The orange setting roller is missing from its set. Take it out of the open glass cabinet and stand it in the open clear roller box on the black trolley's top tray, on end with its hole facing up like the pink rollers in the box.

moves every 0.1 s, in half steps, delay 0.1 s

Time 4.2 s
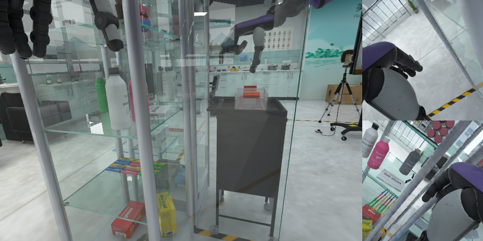C517 R565502486467594504407466517086t527499718i526647720m511576630r483570616l463569605e731396445 L448487351500600500595500469168t526519716i537318718m507317719r478316713l451319680e495455225

R466574463513496529500t500512500i500488500
R470572464514498525500t500511500i500488500
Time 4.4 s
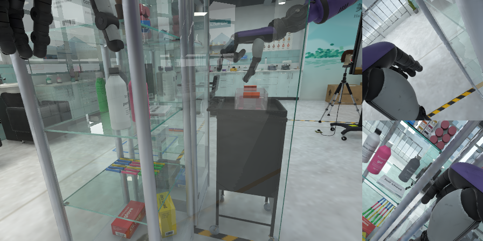C517 R560510482455589508412455513074t527508718i526639720m511576630r483570616l463569605e733406452 L448487351500600500595500469168t526519716i537318718m507317719r478316713l451319680e495456225

R474570465514500523500t500511500i500488500
R477570463516500521500t500511500i500489500
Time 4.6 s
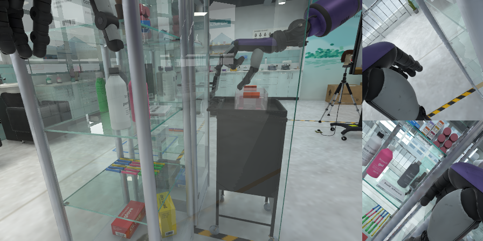C517 R556517478446583513417445510063t527515718i526632720m511576630r483570616l463569605e732414458 L448487351500600500595500469168t526519716i537318718m507317719r478316713l451319680e495456225

R475574459518500522500t500511500i500494500e423578575
R474580452519500520500t500511500i500496500e420600576
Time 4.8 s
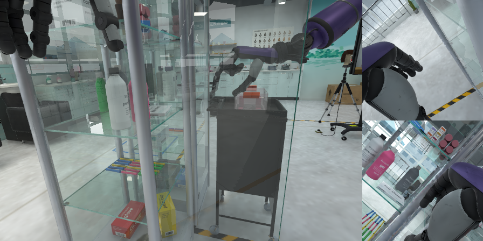C517 R552524474439577519423437506053t526522718i527625720m511576630r483570616l463569605e729421463 L448487351500600500595500469168t526519716i537318718m507317719r478316713l451319680e495456225

R473586448519498516500t500511500
R474590444522494510500t500511500
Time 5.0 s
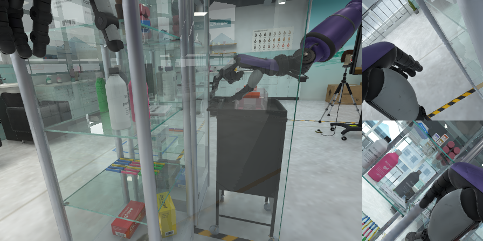C517 R548534468431568526430429499043t526530718i527624720m511576630r483570616l463569605e719436473 L447487351500600500595500469168t526519716i537318718m507317719r478316713l451319680e495456225

R474592442523492506500t500501500i500498500
R471592439522492500500t500507499i500491498m500500498r500500497l501500497
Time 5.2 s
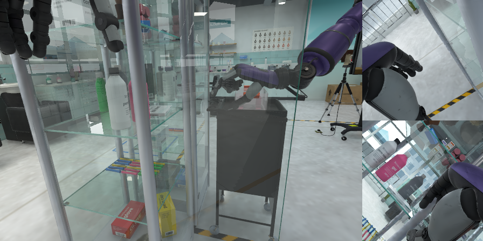C517 R545541464429563530432427493038t526535718i527624720m511576630r483570616l463569605e716442476 L448487351500600500595500469168t526519716i537318718m507317719r478316713l451319680e495456225

R469590439520494492500t500505500i500499500m500501500r499500500l500500499
R465582440518494483500m500500501
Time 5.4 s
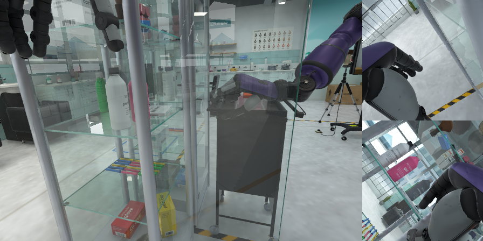C517 R542551457428560534432428484035t527537717i527619719m511576629r483570614l463569603e710456481 L448487351500600500595500469168t526519716i537318718m507317719r478316713l451319680e495456225

R461572440516494479500r500500502l500500501
R458564443513494476500t500501500i499501500m500500501
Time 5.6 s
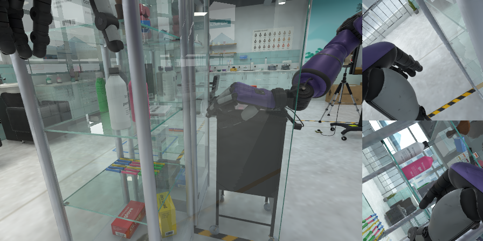C517 R537560452432562538428434479033t526540718i527622720m511576630r482570615l462569604e706469483 L447487351500600500595500469168t526519716i537318718m507317719r478316713l451319680e495456225

R459562447511492476500
R458558451509490475500
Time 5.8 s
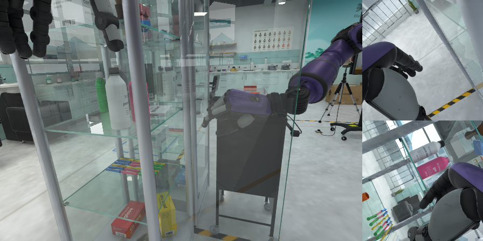C517 R533568446438566541422443474033t526540718i527623720m511576630r483570616l462569604e701481483 L448487351500600500595500469168t526519716i537318718m507317719r478316713l451319680e495456225

R456558453507488473500
R449558456507486473500
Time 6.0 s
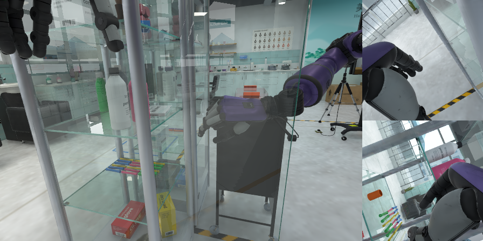C517 R528576441444571543417453470033t526540718i527623720m511576630r483570616l462569604e696490483 L448487351500600500595500469168t526519716i537318718m507317719r478316713l451319680e495456225

R442560460507484475500
R436562463505482476500
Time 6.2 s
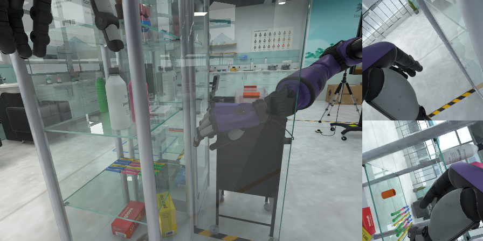C517 R523583437451575544414464464033t526540718i527623720m511576630r483570616l462569604e689499482 L448487351500600500595500469168t526519716i537318718m507317719r478316713l451319680e495456225

R427560466504482478500
R418556470504482480500
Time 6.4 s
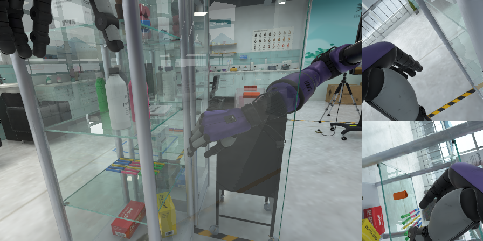C517 R516592433456578544413475458033t526540718i527623720m511576630r483570616l462569604e680506481 L447487351500600500595500469168t526519716i537318718m507317719r478316713l451319680e495456225

R413552473503482482500e381534481
R408546478503484486500e380524479
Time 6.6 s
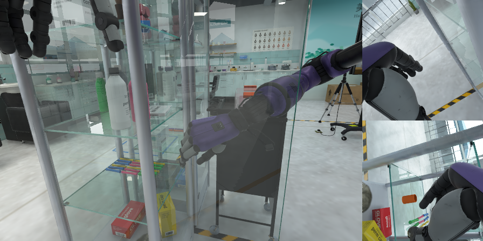C517 R507599430461580545413484452033t526540718i527623720m511576630r483570616l462569604e668512480 L448487351500600500595501469168t526519716i537318718m507317719r478316713l451319680e495456225

R406540482504484489500
R409534487504486491500
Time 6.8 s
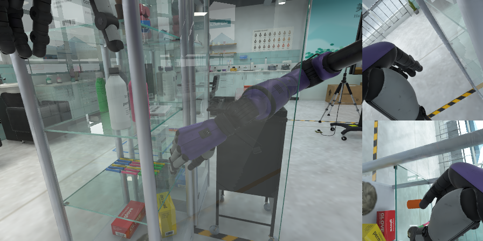C517 R497605428464582545415492447033t526540718i527623720m511576630r483570616l462569604e655514478 L447487351500600500595500469168t526519716i537318718m507317719r478316713l451319680e495456225

R414526490503490494500
R432518493502492498500
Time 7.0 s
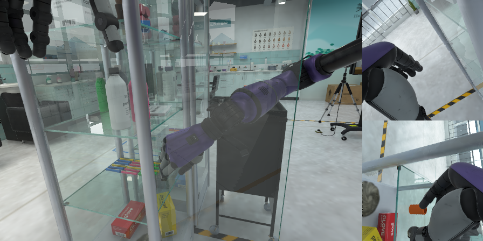C517 R487609427466582546418498443033t526540718i527623720m511576630r483570616l462569604e643516475 L447487351500600500595500469168t526519716i537318718m507317719r478316713l451319680e495456225

R454508497500494500500
R475500501
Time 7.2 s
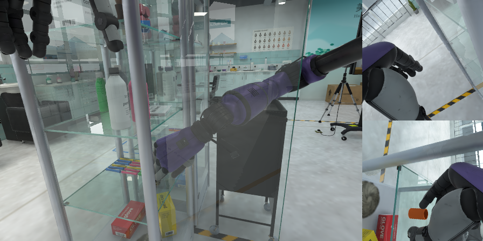C517 R480612426467582547419502441033t526540718i527623720m511576630r483570616l462569604e634516472 L447487351500600500595500469168t526519716i537318718m507317719r478316713l451319680e495456225

hold
R502494502
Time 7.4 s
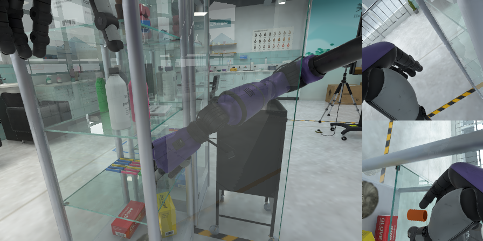C517 R478613426467582547420502441033t526540718i527623720m511576630r483570616l462569604e631516471 L447487351500600500595500469168t526519716i537318718m507317719r478316713l451319680e495456225

R501494504499500504500
hold
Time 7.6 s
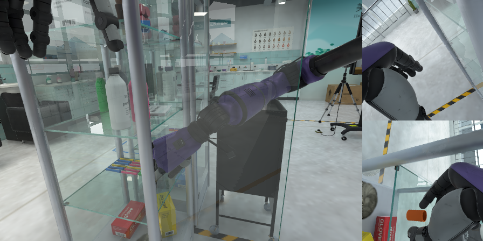C517 R478612426466582546420500441033t526540718i527623720m511576630r483570616l462569604e632517471 L448487351500600500595500469168t526519716i537318718m507317719r478316713l451319680e495456225

hold
R490500498
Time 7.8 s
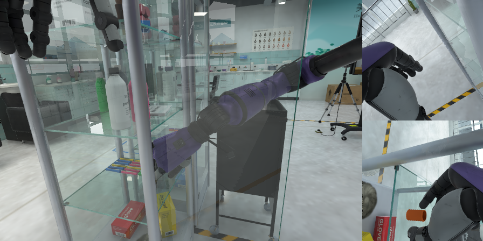C517 R478612426466582546420500441033t526540718i527623720m511576630r483570616l462569604e632517471 L447487351500600500595500469168t526519716i537318718m507317719r478316713l451319680e495456225

R474506497
R455516500e444506473
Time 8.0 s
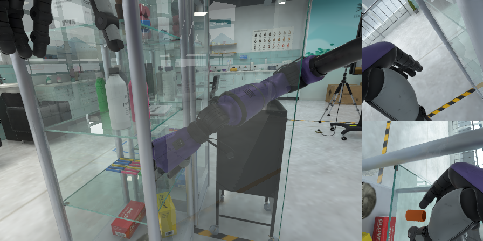C517 R476613426466582546420500440033t526540718i527623720m511576630r483570616l462569604e632517471 L448487351500600500595500469168t526519716i537318718m507317719r478316713l451319680e495456225

R444524508
R446522516
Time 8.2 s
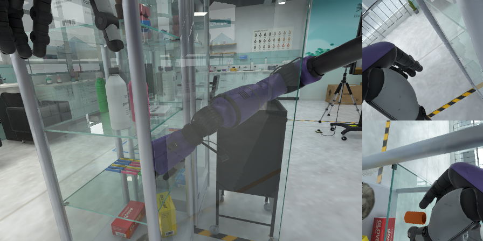C517 R469616427466582546419501441033t526540718i527623720m511576630r483570616l462569604e624518467 L447487351500600500595500469168t526519716i537318718m507317719r478316713l451319680e495456225

R459518521
R474508519
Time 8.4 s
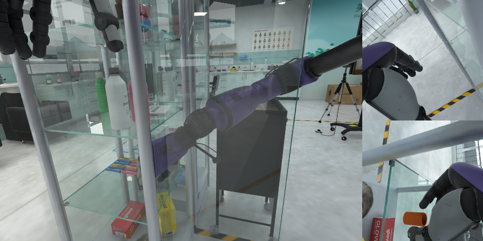C517 R465618429467582547419501441033t526540718i527623720m511576630r483570616l462569604e622518466 L447487351500600500595500469168t526519716i537318718m507317719r478316713l451319680e495456225

R485506515
R494502511
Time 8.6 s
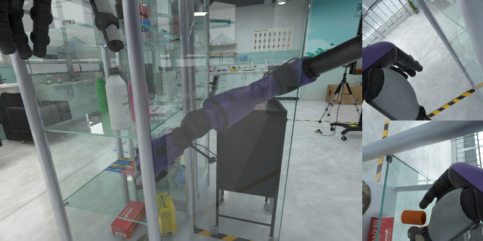C517 R462619431467582546419501441033t526540718i527623720m511576630r483570616l462569604e619518465 L448487351500600500595500469168t526519716i537318718m507317719r478316713l451319680e495456225

hold
hold
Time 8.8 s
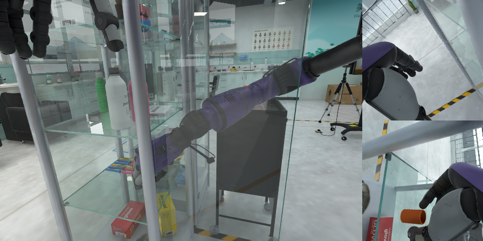C517 R461620432466582546420500441033t526540718i527623720m511576630r483570616l462569604e619518464 L447487351500600500595500469168t526519716i537318718m507317719r478316713l451319680e495456225

hold
R502500498
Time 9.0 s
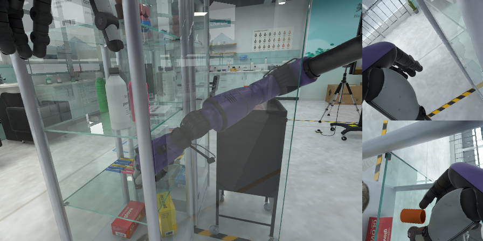C517 R461619432466582546420500441033t526540718i527623720m511576630r483570616l462569604e620518464 L448487351500600500595500469168t526519716i537318718m507317719r478316713l451319680e495456225

hold
hold
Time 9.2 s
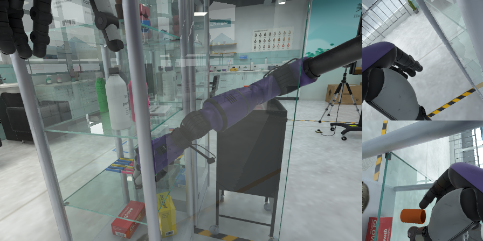C517 R461620432466582546420500441033t526540718i527623720m511576630r483570616l462569604e620519464 L447487351500600500595500469168t526519716i537318718m507317719r478316713l451319680e495456225

R505498497
hold
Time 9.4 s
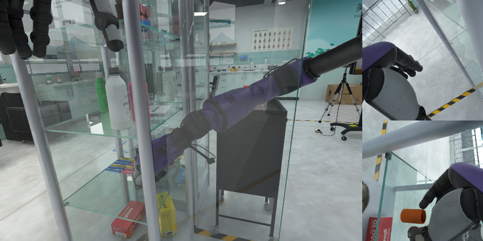C517 R461620432466582546420500441033t526540718i527623720m511576630r483570616l462569604e620519464 L447487351500600500595500469168t526519716i537318718m507317719r478316713l451319680e495456225

hold
hold
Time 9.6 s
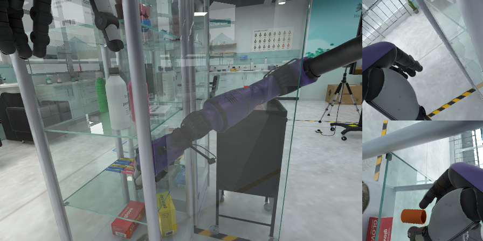C517 R462620431466582546420500441033t526540718i527623720m511576630r483570616l462569604e620519464 L447487351500600500595500469168t526519716i537318718m507317719r478316713l451319680e495456225

Rt500502500i500497500
Rt500506500i500494500
hold
Rt500505500i500494500
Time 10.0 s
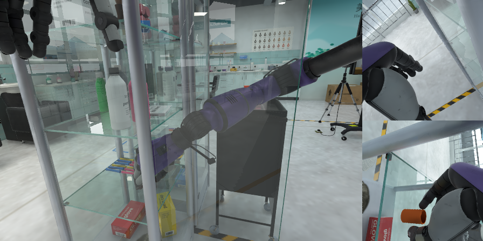C517 R462620431466582546420500441027t527544718i527620720m511576630r483570616l462569604e620519464 L448487351500600500595500469168t526519716i537318718m507317719r478316713l451319680e495456225

Rt500505500i500494500
Ri500494500
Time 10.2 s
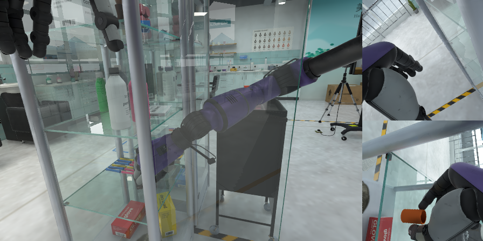C517 R462620431466582546420500441023t527547718i527617720m511576630r483570616l462569604e620519464 L447487351500600500595500469168t526519716i537318718m507317719r478316713l451319680e495456225

Rt500504500i500493500
Rt500504500i500493500
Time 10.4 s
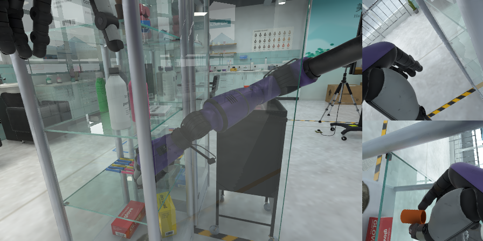C517 R462620431466582546420500441019t527549718i527614720m511576630r483570616l462569604e620519464 L448487351500600500595500469168t526519716i537318718m507317719r478316713l451319680e495456225

Rt499504500i500493500
Rt500503499i500495498m500500499r500500499
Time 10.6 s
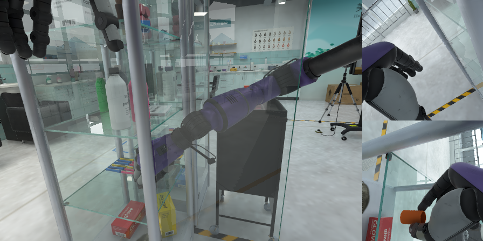C517 R462620431466582546420500441017t527550718i527611720m511576630r483570616l462569604e620519464 L448487351500600500595500469168t526519716i537318718m507317719r478316713l451319680e495456225

Rt501508498i501492497m500500495r500501495l501500496
Rt501512497i501489496m500499494r500500495l501501495
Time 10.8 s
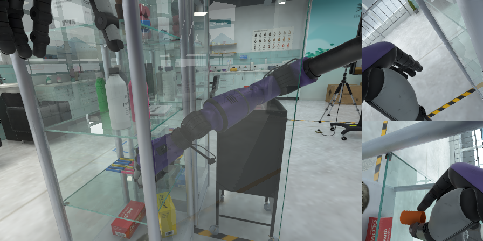C517 R462620431466582546420500441016t526550718i527609720m511576630r483570615l462569604e620519464 L448487351500600500595500469168t526519716i537318718m507317719r478316713l451319680e495456225

Rm500499494r500500495l502501495
R515490499502498500500t501514497m500500494r500500495l501501496
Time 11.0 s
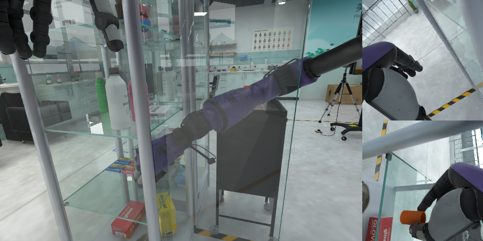C517 R462620431466582546420500441016t526550718i527608719m511576626r483570612l463569601e620519464 L447487351500600500595500469168t526519716i537318718m507317719r478316713l451319680e495456225

R531480500502496498500m500500494r500501495l501501496
R552468504504494499500t502513497m500500495r500501495l500501496
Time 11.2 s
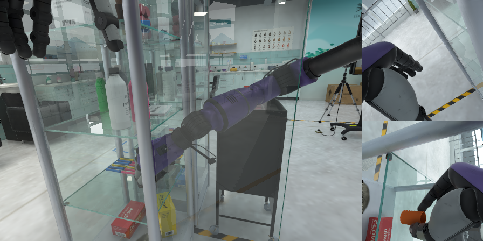C517 R463619431465581547420500440015t526551718i527608719m511576622r483570608l463570598e622518466 L447487351500600500595500469168t526519716i537318718m507317719r478316713l451319680e495456225

R574462508507492497500t502512497m500500495r499501495l500501496
R594460510509490498500i502489497m500500495r499501495l500501496
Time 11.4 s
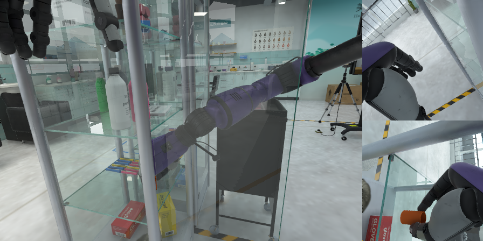C517 R467616432464581547421501438015t526551718i527608719m511576619r483571606l463571596e625516468 L447487351500600500595500469168t526519716i537318718m507317719r478316713l451319680e495456225

R602458511509490496500m500500495r499501495l500501496
R604456510509492494500m500501495r500502496l500501496e552454534
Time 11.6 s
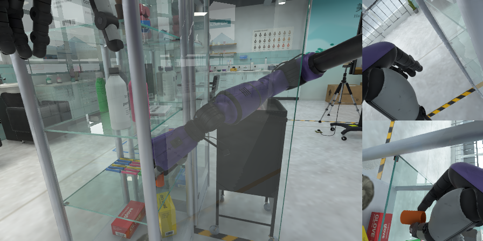C517 R477611433462579548424503435015t526551718i527609719m512576616r483571603l462571593e634513473 L447487351500600500595500469168t526519716i537318718m507317719r478316713l451319680e495456226

R602456509507494493500e549452530
R600454507505496493500t502512497m500502497r500503498l500501499e552454526
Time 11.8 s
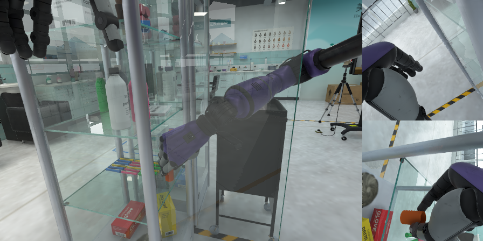C517 R488606434460577549426505432015t526551718i527609719m512577613r483572600l462572590e643508477 L448487351500600500595500469168t526519716i537318718m507317719r478316713l451319680e495456226

R600452507505498493500
R598446509503500493500
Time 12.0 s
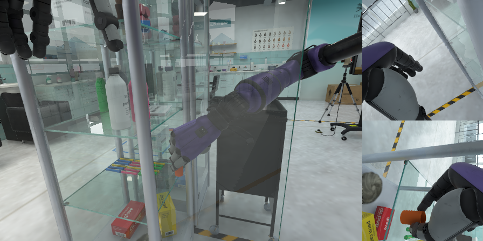C517 R499600435459576550428507431016t526551718i527609719m512578611r483573599l462573589e652503481 L447487351500600500595500469168t526519716i537318718m507317719r478316713l451319680e495456226

R594442510
R584430518497506493500
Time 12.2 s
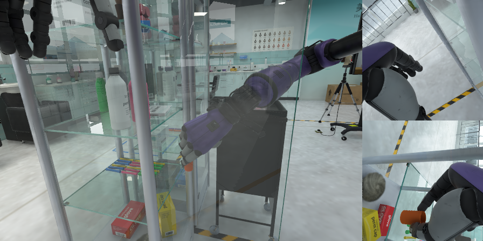C517 R509595435459576551429508430016t526551718i527609719m512579610r483574598l461573589e662497484 L448487351500600500595500469168t526519716i537318718m507317719r478316713l451319680e495456226

R575422524495510493500
R560414536493510495500
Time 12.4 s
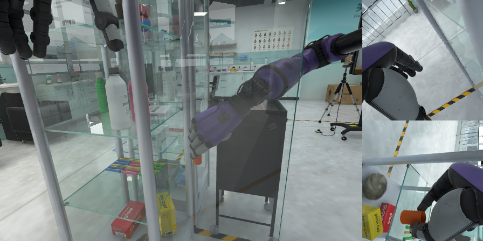C517 R519587437459576551428508431016t526551718i527609719m512579610r483574598l461573589e671491485 L448487351500600500595500469168t526519716i537318718m507317719r478316713l451319680e495456226

R551410544493510495500
R543408551493506495500
